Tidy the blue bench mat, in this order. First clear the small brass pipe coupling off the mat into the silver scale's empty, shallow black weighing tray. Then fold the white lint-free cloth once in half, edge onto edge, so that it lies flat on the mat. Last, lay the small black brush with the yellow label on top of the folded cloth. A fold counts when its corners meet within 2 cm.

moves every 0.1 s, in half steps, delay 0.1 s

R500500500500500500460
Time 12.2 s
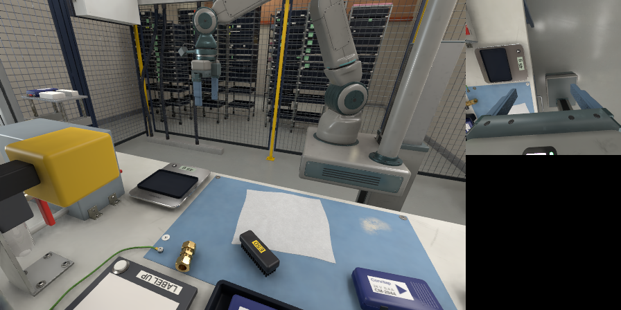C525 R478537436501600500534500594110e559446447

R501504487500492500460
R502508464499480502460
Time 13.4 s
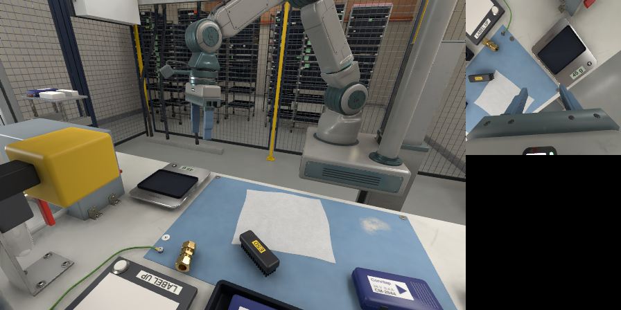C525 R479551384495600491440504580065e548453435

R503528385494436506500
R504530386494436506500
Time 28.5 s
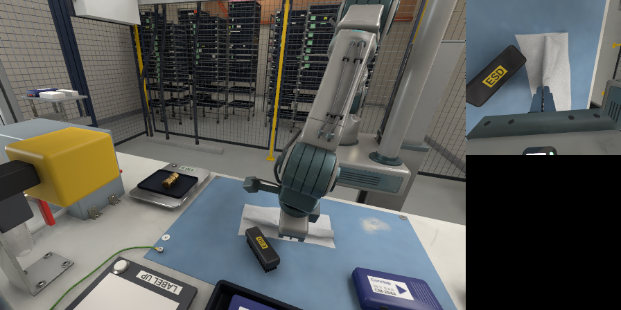C525 R532591346507590543520457588002e564481378

R500500500498500499500
hold
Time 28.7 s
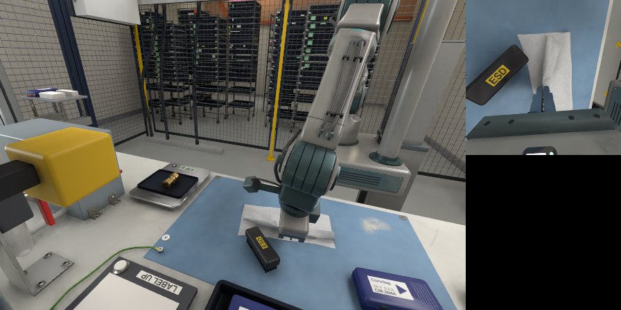C525 R532591346507591541520458589002e564480378

hold
hold
R499498497500500500490
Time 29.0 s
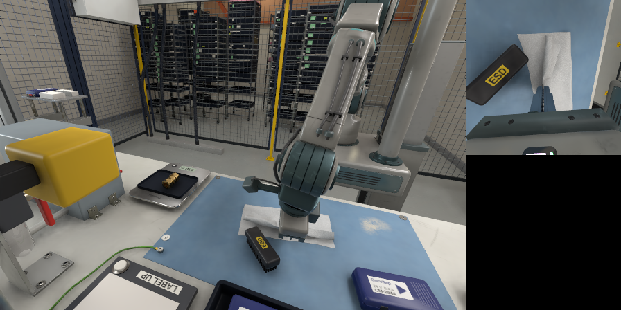C525 R532591346507591541520458589002e564480378

R499500493500500500528
R499500493
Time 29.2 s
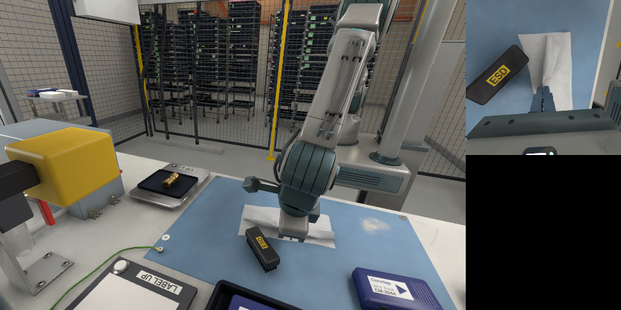C525 R532591346507591541520458589002e564480378

hold
hold
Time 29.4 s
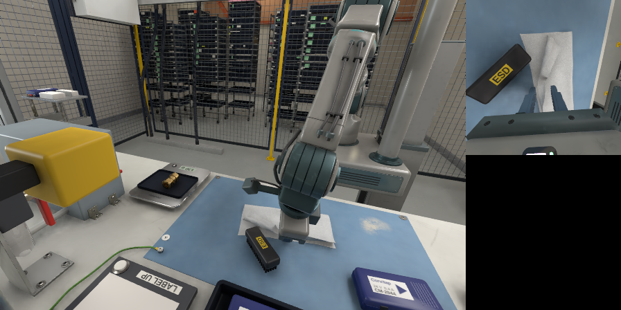C525 R532591345507591541520458589030e564481378

hold
hold
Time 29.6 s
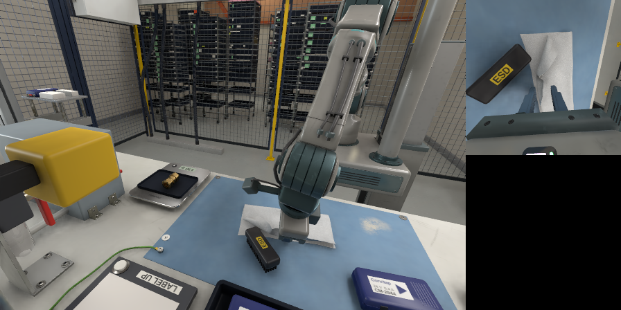C525 R532591345507591541520458589030e564481378

hold
hold
R501482503496504503500
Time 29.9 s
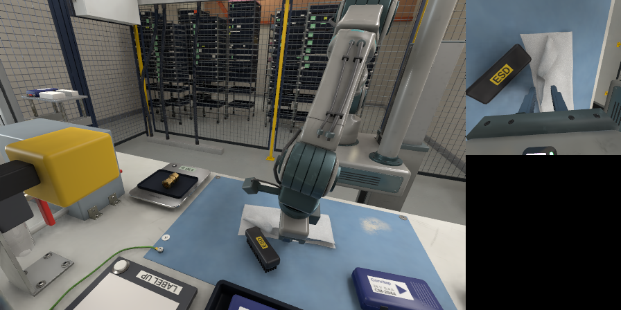C525 R532591345507591541520458589030e564481378

R499464506491510504500
R489456524485516506500
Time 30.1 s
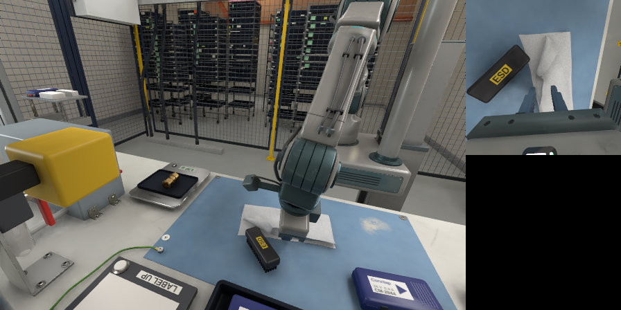C525 R532588345507592538523461589030e565477380

R478464543480522507470
R472480558476526510500
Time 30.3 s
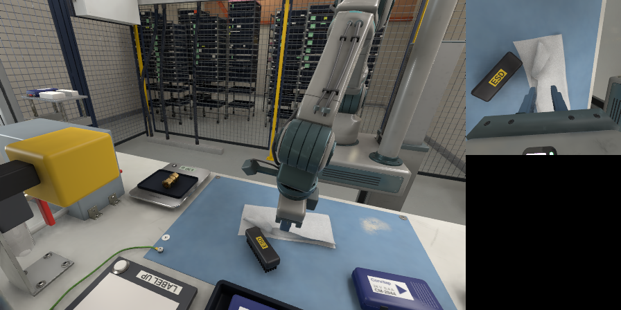C525 R531585348507594533529466589030e565474382

R470492566474526510500
R467504567475528509500
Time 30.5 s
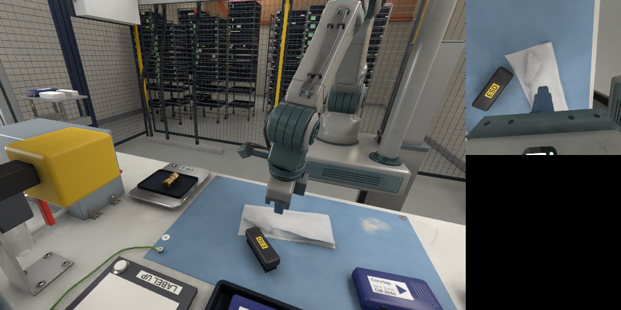C525 R528583355506597524539476589000e565467389

R463514562476528510500
R470532541476526510500
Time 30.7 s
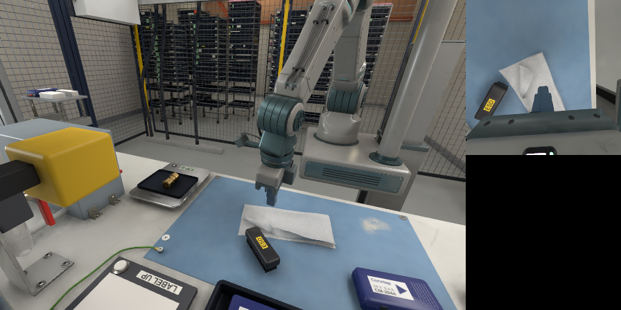C525 R524584362505599514549485586000e564462395

R480542516476524510500
R487540499485516506500
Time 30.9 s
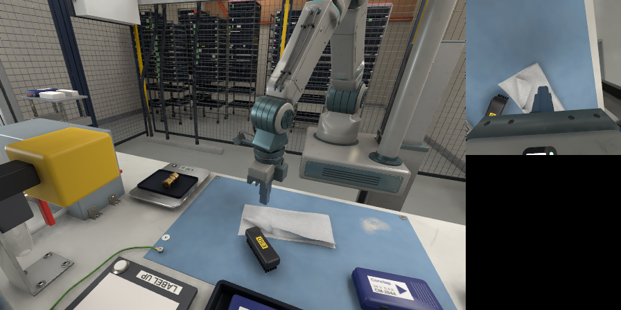C525 R521589365501600503559497581000e560461400

R489530491494508503500
R484516480
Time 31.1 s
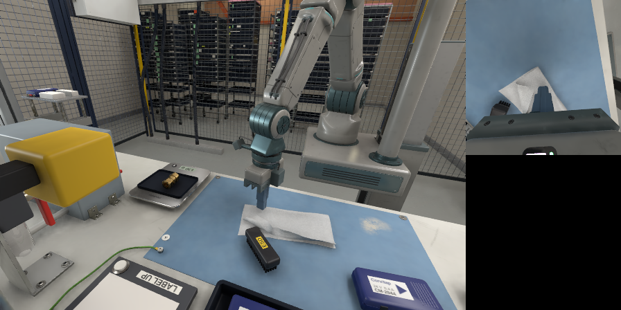C525 R520592365500600501561499579000e559461400

R478506469
R471500461
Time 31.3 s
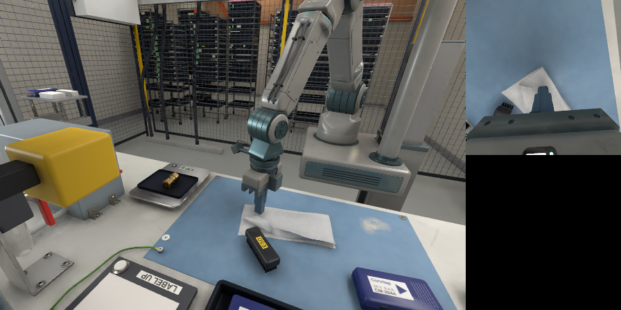C525 R518593362500600500562500579000e558463398

R467500456
R467500456
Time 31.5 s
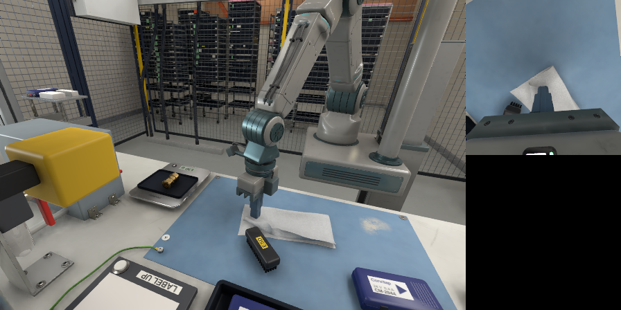C525 R515593358500600500562500579000e557466396

R467500456
R467498456
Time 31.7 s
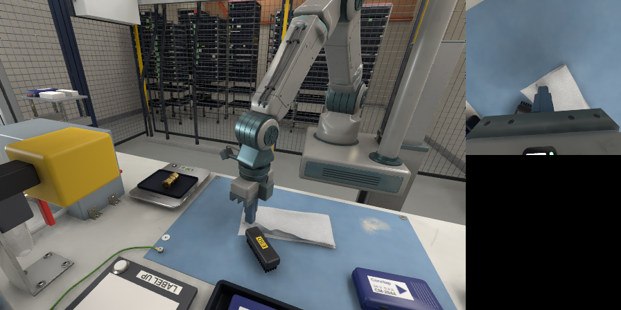C525 R511593353500600500562500579000e555469394

R470496460
R479484472
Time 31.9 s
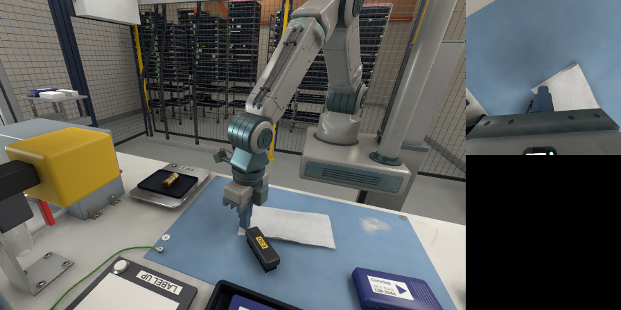C525 R508593349500600500561500579000e554472392

R491468488
R500450496500506500500
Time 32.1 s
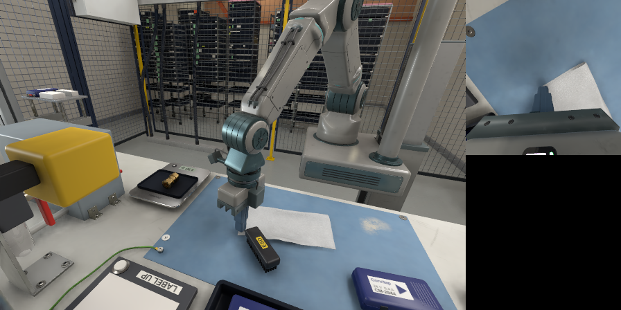C525 R506591346500600500561500579000e553473391

R505442496500512500540
R516454484500522500540
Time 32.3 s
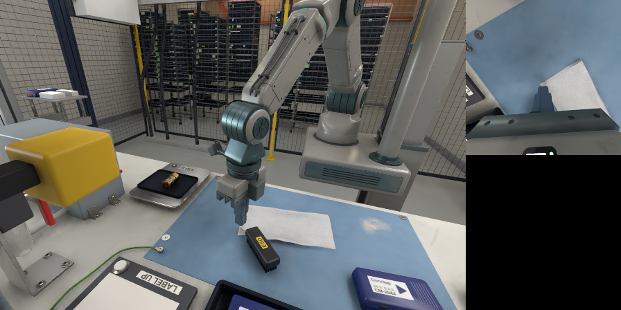C525 R506585346500600500564500577000e555471392

R523470471500530500540
R530486459500534500500
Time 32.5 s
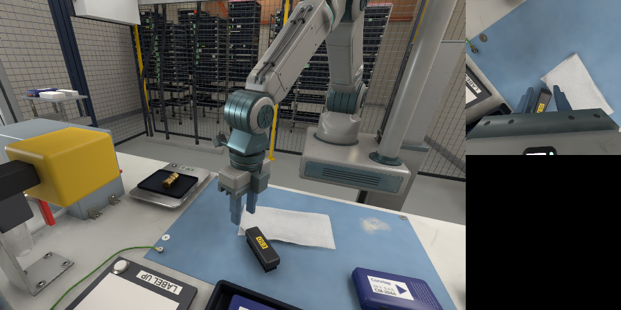C525 R508580343500600500573500569055e559469392

R532496456500536500500
R531504458500536500500
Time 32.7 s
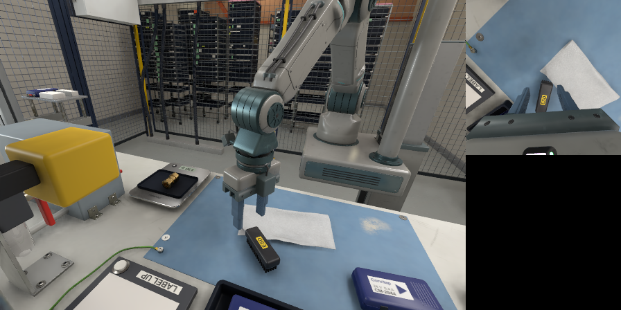C525 R511580339500600500579500561055e560469390

R527508465500534500500
R518512476500530500500
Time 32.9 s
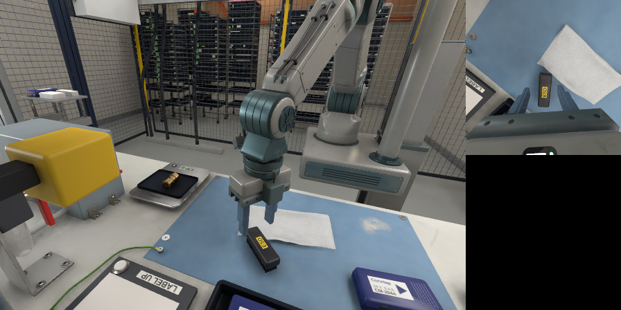C525 R514580335500600501586500550055e563470387

R511514485498522499500
R504512493498512499500
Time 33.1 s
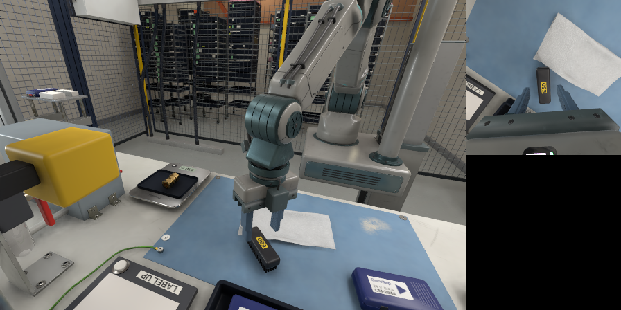C525 R516582332500600501591500541055e565472385

hold
hold
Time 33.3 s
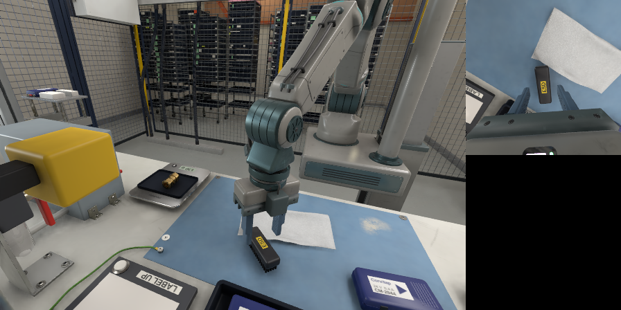C525 R516583332500600500593500538055e565473384

R501498503
R501502503
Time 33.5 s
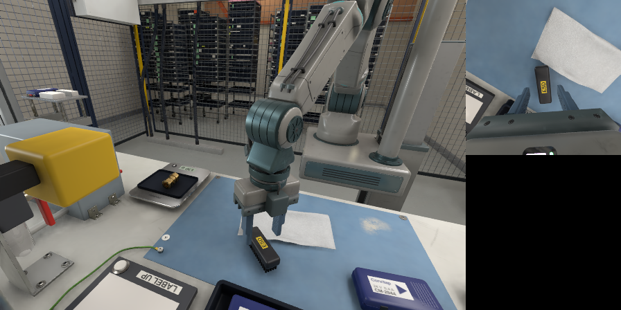C525 R516583332500600500592500538055e565473384

R502516501502498501500
R503532499502496501500
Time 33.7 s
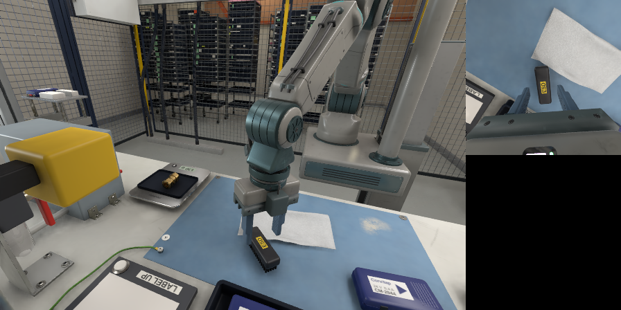C525 R516583332500600500592500538055e565472384

R502538497500496500500
R501536498
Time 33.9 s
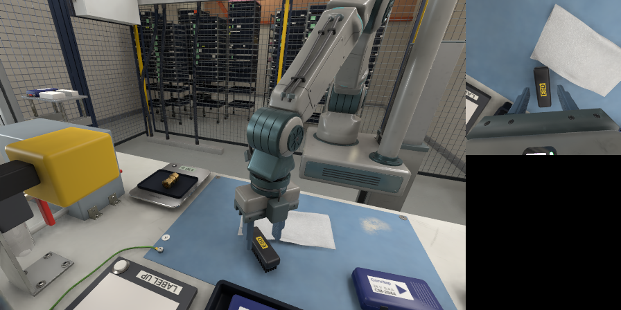C525 R516587332500600501592500540055e565474383

R500522500
hold
